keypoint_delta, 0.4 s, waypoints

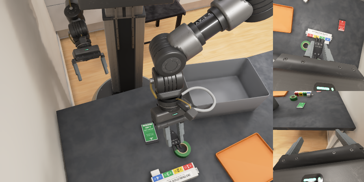R -182 764 623, 32 50 -81, -87 -18 -46, 110. L 120 652 276, 17 86 -47, -94 0 -34, 29. Base. Camera 822, 0 82 58, 100 -1 0

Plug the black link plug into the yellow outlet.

R500500500 L495599507528501510474501490 B500500500
